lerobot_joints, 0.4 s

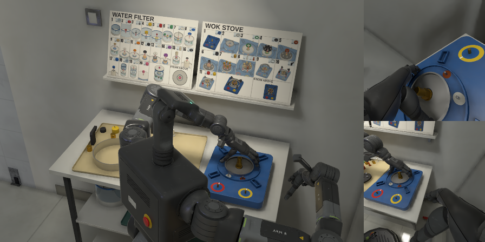R joints 80 52 -75 97 -77 61 -163, 478 -137 199, -35 36 -86, 83 55 -11, 96, tips 15 -12 123, 21 106 124, 4 106 125, -13 107 122, -28 104 102. L joints 94 49 -113 95 86 -31 5, 527 191 70, 0 0 -100, -73 68 0, 96, tips 15 31 111, 21 -125 112, 4 -125 114, -13 -124 111, -29 -119 91. Torso joints 302. Base. Camera -543 -887 1309, 48 68 -56, 82 -57 0
{"right_j1.pos": 79.8, "right_j2.pos": 51.7, "right_j3.pos": -74.7, "right_j4.pos": 96.8, "right_j5.pos": -76.8, "right_j6.pos": 60.6, "right_j7.pos": -162.8, "right_grip.pos": 100, "right_thumb_x.pos": 15.0, "right_thumb_y.pos": -12.0, "right_thumb_z.pos": 123.1, "right_index_x.pos": 21.1, "right_index_y.pos": 105.6, "right_index_z.pos": 124.2, "right_middle_x.pos": 4.0, "right_middle_y.pos": 106.3, "right_middle_z.pos": 125.3, "right_ring_x.pos": -12.5, "right_ring_y.pos": 106.7, "right_ring_z.pos": 121.6, "right_little_x.pos": -28.1, "right_little_y.pos": 104.4, "right_little_z.pos": 102.2, "left_j1.pos": 93.6, "left_j2.pos": 49.1, "left_j3.pos": -113.3, "left_j4.pos": 94.7, "left_j5.pos": 85.9, "left_j6.pos": -30.9, "left_j7.pos": 4.6, "left_grip.pos": 100, "left_thumb_x.pos": 14.9, "left_thumb_y.pos": 31.3, "left_thumb_z.pos": 111.5, "left_index_x.pos": 21.3, "left_index_y.pos": -125.0, "left_index_z.pos": 111.9, "left_middle_x.pos": 3.7, "left_middle_y.pos": -124.7, "left_middle_z.pos": 113.6, "left_ring_x.pos": -13.0, "left_ring_y.pos": -124.2, "left_ring_z.pos": 110.6, "left_little_x.pos": -29.1, "left_little_y.pos": -118.7, "left_little_z.pos": 90.8, "t1.pos": 301.8, "forward.pos": 0.0, "left.pos": 0.0, "turn_left.pos": 0.0}

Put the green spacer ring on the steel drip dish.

{"right_j1.pos": 79.8, "right_j2.pos": 51.7, "right_j3.pos": -74.7, "right_j4.pos": 96.7, "right_j5.pos": -76.8, "right_j6.pos": 60.6, "right_j7.pos": -162.8, "right_grip.pos": 100, "right_thumb_x.pos": 14.9, "right_thumb_y.pos": -12.0, "right_thumb_z.pos": 123.1, "right_index_x.pos": 21.1, "right_index_y.pos": 105.6, "right_index_z.pos": 124.3, "right_middle_x.pos": 3.9, "right_middle_y.pos": 106.3, "right_middle_z.pos": 125.3, "right_ring_x.pos": -12.6, "right_ring_y.pos": 106.7, "right_ring_z.pos": 121.6, "right_little_x.pos": -28.2, "right_little_y.pos": 104.3, "right_little_z.pos": 102.2, "left_j1.pos": 97.4, "left_j2.pos": 52.3, "left_j3.pos": -112.1, "left_j4.pos": 98.5, "left_j5.pos": 85.3, "left_j6.pos": -35.2, "left_j7.pos": 8.3, "left_grip.pos": 100, "left_thumb_x.pos": 15.0, "left_thumb_y.pos": 31.2, "left_thumb_z.pos": 112.0, "left_index_x.pos": 21.3, "left_index_y.pos": -124.5, "left_index_z.pos": 111.7, "left_middle_x.pos": 3.7, "left_middle_y.pos": -124.5, "left_middle_z.pos": 113.0, "left_ring_x.pos": -13.0, "left_ring_y.pos": -125.4, "left_ring_z.pos": 109.8, "left_little_x.pos": -29.6, "left_little_y.pos": -120.9, "left_little_z.pos": 89.0, "t1.pos": 301.8, "forward.pos": 0.0, "left.pos": 0.0, "turn_left.pos": 0.0}
